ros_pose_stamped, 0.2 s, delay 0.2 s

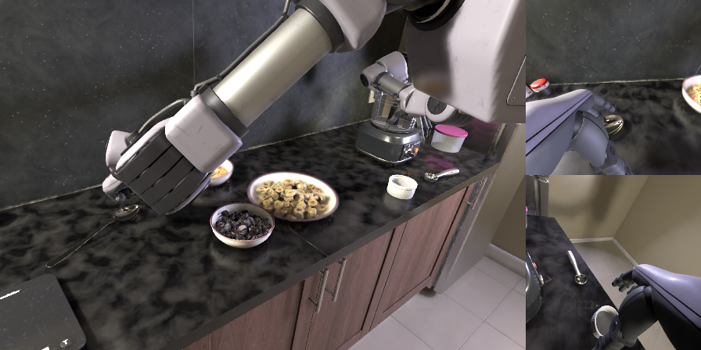R 557 -267 199, 9 1 -100, -62 -78 -6, 96, tips 15 -12 123, 26 105 124, 5 106 125, -16 106 122, -40 102 103. L 400 562 89, 22 -38 -90, -65 -74 15, 71, tips 15 12 123, 26 -104 124, 5 -43 74, -11 -40 66, -27 -38 60. Base. Camera -398 456 593, 85 -22 -48, -21 -97 8
right_pose: {position: {x: 0.5566, y: -0.2674, z: 0.1991}, orientation: {x: -0.942, y: 0.333, z: -0.041, w: 0.020}}
right_gripper: {position: 0.0960}
right_thumb: {thumb_x: 0.0150, thumb_y: -0.0121, thumb_z: 0.1231}
right_index: {index_x: 0.0259, index_y: 0.1054, index_z: 0.1244}
right_middle: {middle_x: 0.0050, middle_y: 0.1063, middle_z: 0.1253}
right_ring: {ring_x: -0.0161, ring_y: 0.1062, ring_z: 0.1217}
right_little: {little_x: -0.0397, little_y: 0.1020, little_z: 0.1032}
left_pose: {position: {x: 0.4002, y: 0.5622, z: 0.0888}, orientation: {x: 0.918, y: -0.328, z: 0.170, w: 0.144}}
left_gripper: {position: 0.0711}
left_thumb: {thumb_x: 0.0150, thumb_y: 0.0123, thumb_z: 0.1230}
left_index: {index_x: 0.0258, index_y: -0.1044, index_z: 0.1244}
left_middle: {middle_x: 0.0050, middle_y: -0.0433, middle_z: 0.0740}
left_ring: {ring_x: -0.0113, ring_y: -0.0398, ring_z: 0.0663}
left_little: {little_x: -0.0271, little_y: -0.0378, little_z: 0.0597}
base: {forward: 0.0000, left: 0.0000, turn_left: 0.000}

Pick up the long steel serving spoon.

right_pose: {position: {x: 0.5566, y: -0.2677, z: 0.1991}, orientation: {x: -0.942, y: 0.333, z: -0.042, w: 0.019}}
right_thumb: {thumb_x: 0.0150, thumb_y: -0.0120, thumb_z: 0.1231}
left_pose: {position: {x: 0.3562, y: 0.6314, z: 0.0988}, orientation: {x: 0.973, y: -0.195, z: 0.093, w: 0.079}}
left_thumb: {thumb_x: 0.0150, thumb_y: 0.0119, thumb_z: 0.1231}
left_index: {index_x: 0.0259, index_y: -0.1044, index_z: 0.1244}
left_middle: {middle_x: 0.0050, middle_y: -0.0432, middle_z: 0.0739}
left_ring: {ring_x: -0.0111, ring_y: -0.0398, ring_z: 0.0662}
left_little: {little_x: -0.0268, little_y: -0.0378, little_z: 0.0596}
base: {forward: 0.0000, left: 0.0001, turn_left: 0.000}
